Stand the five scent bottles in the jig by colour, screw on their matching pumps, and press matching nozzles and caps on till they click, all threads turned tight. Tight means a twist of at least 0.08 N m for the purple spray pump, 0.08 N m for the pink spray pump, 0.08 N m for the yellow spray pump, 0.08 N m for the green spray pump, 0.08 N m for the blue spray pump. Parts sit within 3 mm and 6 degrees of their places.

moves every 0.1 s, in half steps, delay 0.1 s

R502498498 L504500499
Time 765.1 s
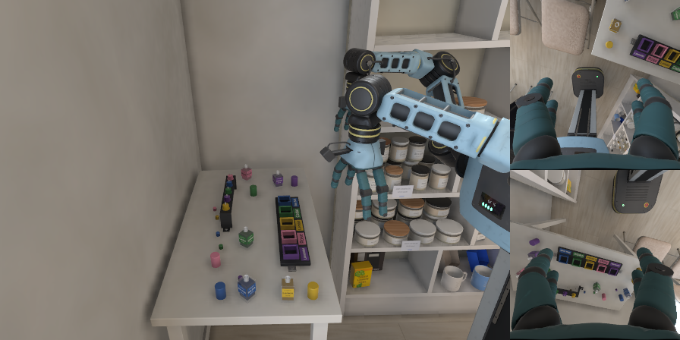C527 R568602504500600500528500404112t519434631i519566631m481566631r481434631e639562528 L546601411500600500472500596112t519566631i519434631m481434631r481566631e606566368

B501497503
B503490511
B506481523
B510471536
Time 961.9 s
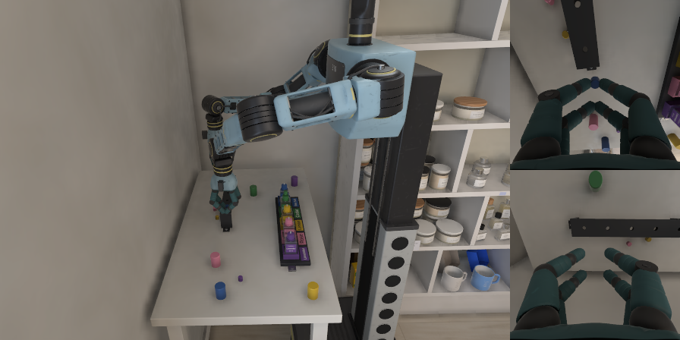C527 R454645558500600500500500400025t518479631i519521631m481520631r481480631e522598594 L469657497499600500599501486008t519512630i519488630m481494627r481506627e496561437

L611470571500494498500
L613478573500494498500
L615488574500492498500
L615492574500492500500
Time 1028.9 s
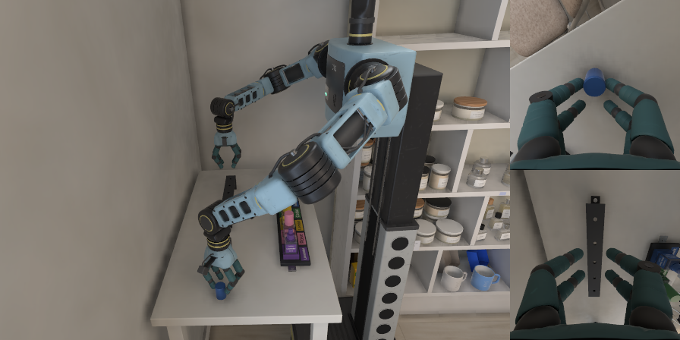C527 R464645550500600500600500500030t518477631i519523631m481523631r481477631e517581605 L466679428500600500411500546026t519521631i519478630m481480630r481520630e518577396

Lt500491497i500514496m500511496r500488496
L502496500t500490497i500515495m500513496r500487496
L505482505t500490497i500516495
L510464514500502500500t500489497
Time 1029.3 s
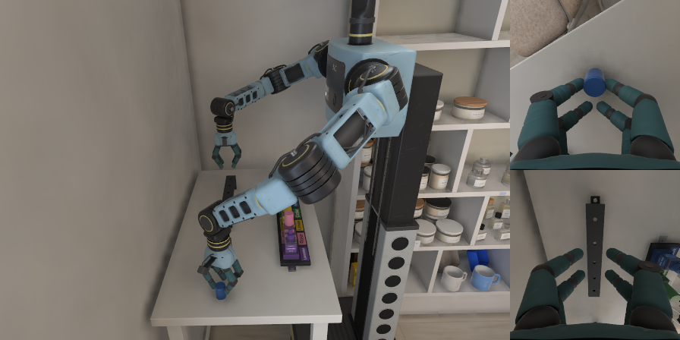C527 R464645550500600500600500500030t518477631i519523631m481523631r481477631e517581605 L466678429500600500411500546024t519519630i519479630m481492626r481507627e518577396

L521450538500504500500
L537442564500506500500
L549442590500510500500
L558444606500512500500
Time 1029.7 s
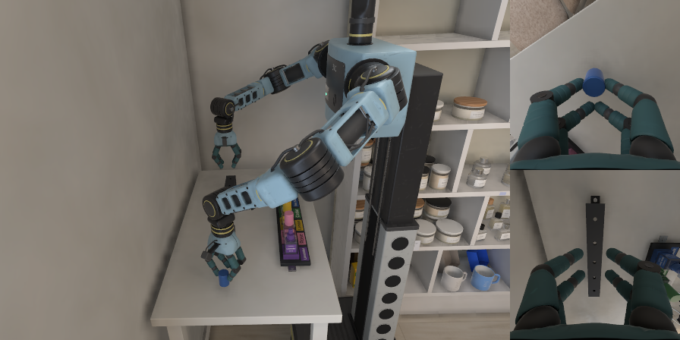C527 R464645550500600500600500500030t518477631i519523631m481523631r481477631e517581605 L470669437500600500413500549024t519519630i519479631m481493626r481507626e519574394

L561448615500514500500e476490520
L562452617500514498500e471492527
L562454617500516498500e465496538
L564458617500518498500e461502548
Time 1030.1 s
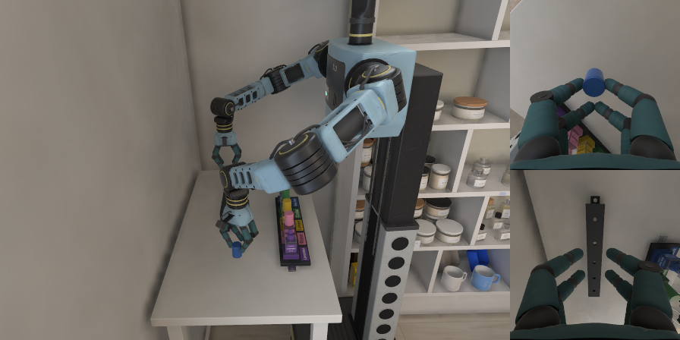C527 R464645550500600500600500500030t518477631i519523631m481523631r481477631e517581604 L480661457499600499417500556024t519519630i519479631m481493626r481507626e515572397

L564458617500518500500
L564460617502518500500
L564462619502518500500
L564464619502518498500
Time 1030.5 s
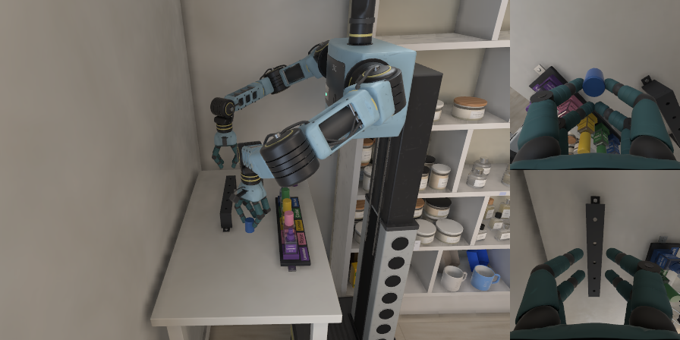C527 R464645550500600500600500500030t518477631i519523631m481523631r481477631e517581604 L489655474499600500422500563024t519519630i519479631m481493626r481507626e510573404

L566466620500518498500
L566466620500518498500
L566468620500518500500
L564470619500518500500
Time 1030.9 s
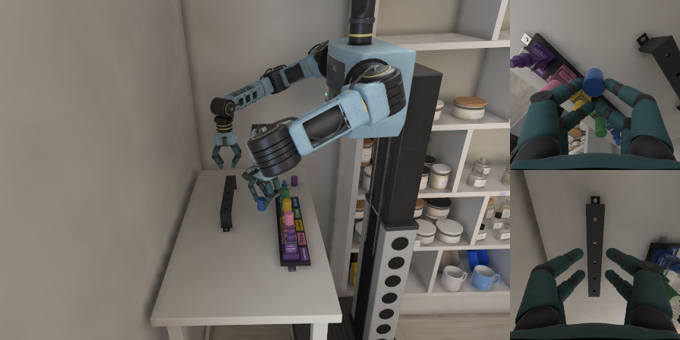C527 R464645550500600500600500500030t518477631i519523631m481523631r481477631e517581604 L499650494500600499429500571024t519519630i519479631m481493626r481507626e503575418

L564472619502518500500
L565476622502516500500e490504622
L567480622502516500500
L566486620500514500500
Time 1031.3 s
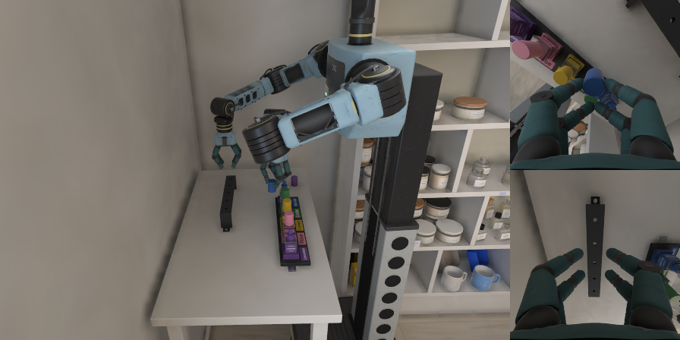C527 R464645550500600500600500500030t518477631i519523631m481523631r481477631e517581605 L510645517500600499438500578024t519519630i519479631m481493626r481507626e499577443

L561498613502512500500
L555510601502510500500
L542524573502508500500
L528530546502506500500t500491498i500517494
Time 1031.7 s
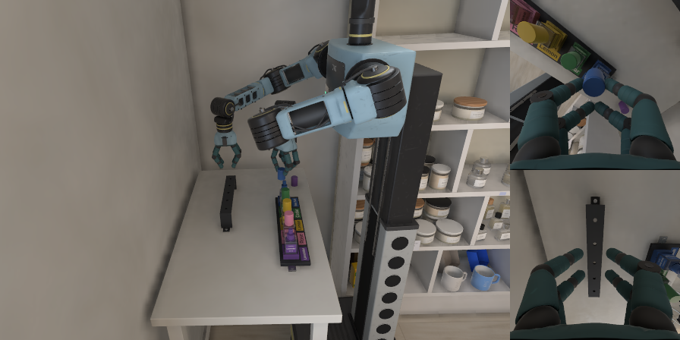C527 R464645551500600500600500500030t518477631i519523631m481523631r481477631e517581604 L519646535500600499443501582024t519519630i519479631m481493626r481507626e503579462

L515526519
hold
hold
L500500498
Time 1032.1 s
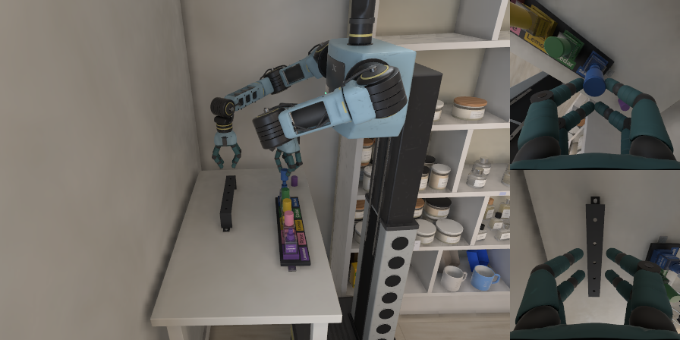C527 R464645550500600500600500500030t518477631i519523631m481523631r481477631e517581604 L521649538500600500444500583024t519519631i519479630m481493626r481507626e505580464

hold
hold
L502512498t500485494i500523490m500508496r500492496
L504526499502500502500t500484493i500526489m500510495r500490495
L504542499t500482493i500527488m500512495r500488494
